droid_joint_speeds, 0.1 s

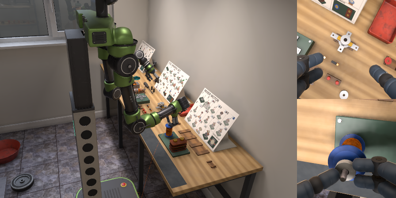R joints -13 4 98 50 -98 101, 453 -17 121, -6 15 -99, 20 -97 -15, 16, tips 0 -17 129, 12 15 131, -12 16 131. L joints 31 0 132 47 -105 99, 475 366 285, 40 12 -91, 41 -91 6, 64, tips 0 41 145, 12 -40 147, -12 -40 146. Torso joints 699. Base. Camera -198 -1322 1074, 31 83 -47, 94 -34 3

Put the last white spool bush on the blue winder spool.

[0.00, 0.01, -0.07, -0.01, 0.04, -0.04, 0.99, 0.000, 0.000, 0.000, 0.000, 0.000, 0.000, 0.000, 0.000, 0.000, 0.00, 0.00, 0.00, 0.00, 0.00, 0.00, 0.49, 0.000, 0.000, 0.000, 0.000, 0.000, 0.000, 0.000, 0.000, 0.000, 0.000, 0.000, 0.000, 0.00]
